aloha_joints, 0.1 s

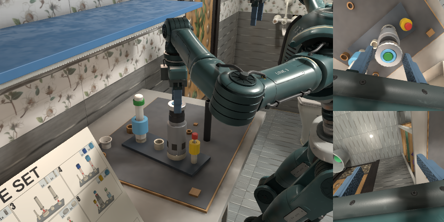R joints 139 70 -101 120 -57 111 -125, 309 -298 1191, 0 0 -100, 0 100 0, 110. L joints 91 69 -77 115 -84 102 -103, 394 309 1053, 0 0 -100, -49 87 0, 62. Torso joints 413. Base. Camera 67 1016 1427, 40 -79 -46, -89 -45 -1
[1.591, 1.200, -1.349, 2.012, -1.459, 1.782, -1.801, 0.56, 2.421, 1.216, -1.763, 2.089, -0.996, 1.941, -2.187, 1.00, 0.413, 0.000, 0.000, 0.000]

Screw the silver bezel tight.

[1.587, 1.199, -1.345, 2.012, -1.461, 1.783, -1.513, 0.56, 2.420, 1.217, -1.763, 2.090, -0.997, 1.940, -2.187, 1.00, 0.413, 0.000, 0.000, 0.000]
